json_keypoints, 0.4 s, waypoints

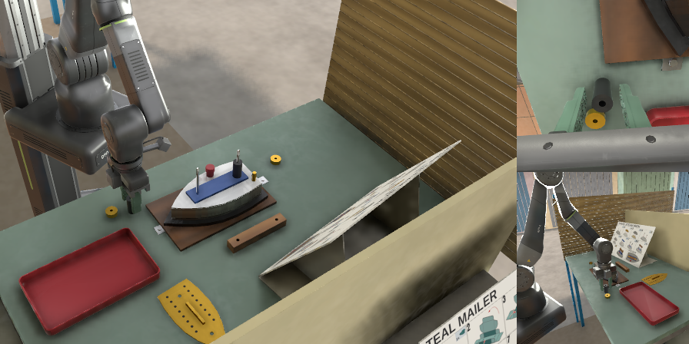R 377 -214 33, -1 0 -100, 91 -42 -1, 38. Base. Camera 1009 -903 1036, -30 65 -70, 87 48 7
{"arm": {"points": [377.2, -214.3, 153.2, 350.3, -202.1, 33.3, 402.8, -226.3, 33.0]}, "base": [0.0, 0.0, 0.000]}

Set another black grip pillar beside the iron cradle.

{"arm": {"points": [390.3, -199.9, 229.2, 363.8, -188.0, 109.2, 416.3, -212.3, 109.1]}, "base": [-0.3, 0.3, 0.000]}
